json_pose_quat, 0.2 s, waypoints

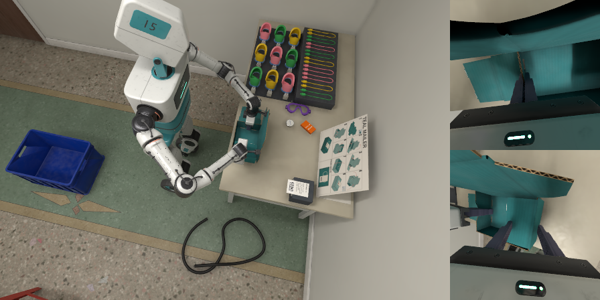R 481 -93 863, 6 41 -91, 4 -91 -41, 70. L 481 110 795, 1 0 -100, 4 -100 0, 3. Base. Camera 491 -687 2159, -8 41 -91, 97 24 2
{"right": {"position": [0.481, -0.093, 0.863], "rotation": [0.209, -0.977, -0.013, -0.035], "gripper": 0.070}, "left": {"position": [0.481, 0.110, 0.795], "rotation": [0.000, 1.000, 0.019, 0.004], "gripper": 0.003}, "base": [0.000, 0.000, 0.000]}

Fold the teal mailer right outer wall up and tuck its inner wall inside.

{"right": {"position": [0.482, -0.089, 0.849], "rotation": [0.169, -0.985, -0.015, -0.034], "gripper": 0.059}, "left": {"position": [0.479, 0.111, 0.786], "rotation": [0.001, 1.000, 0.019, 0.000], "gripper": 0.000}}
